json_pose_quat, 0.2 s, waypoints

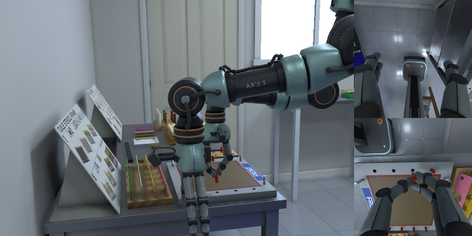R 486 -256 92, 1 6 -100, 100 3 1, 0, tips 0 -8 145, 12 11 147, -12 2 144. L 620 53 128, 0 0 -100, 0 -100 0, 126, tips 0 75 145, 12 -74 147, -12 -74 147. Base. Camera 731 687 450, -14 -97 -20, -99 15 -3
{"right": {"position": [0.486, -0.256, 0.092], "rotation": [0.019, -0.696, -0.717, -0.024], "gripper": 0.000, "thumb": [0.000, -0.008, 0.145], "index": [0.012, 0.011, 0.147], "middle": [-0.012, 0.002, 0.144]}, "left": {"position": [0.620, 0.053, 0.128], "rotation": [0.001, -1.000, 0.000, 0.001], "gripper": 0.126, "thumb": [0.000, 0.075, 0.145], "index": [0.012, -0.074, 0.147], "middle": [-0.012, -0.074, 0.147]}, "base": [0.000, 0.000, 0.000]}

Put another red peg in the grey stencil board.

{"right": {"position": [0.486, -0.255, 0.072], "rotation": [0.018, -0.696, -0.717, -0.026], "thumb": [0.000, 0.000, 0.142], "index": [0.012, -0.001, 0.142]}, "left": {"rotation": [0.001, -1.000, 0.000, 0.002]}}
